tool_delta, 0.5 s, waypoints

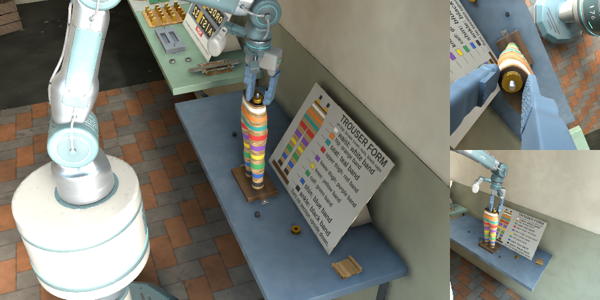R 47 713 1179, -10 99 6, -89 -12 44, 35. Base. Camera 1041, -2 60 80, 100 4 0

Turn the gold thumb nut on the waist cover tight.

R515490499500517369500 B500500500
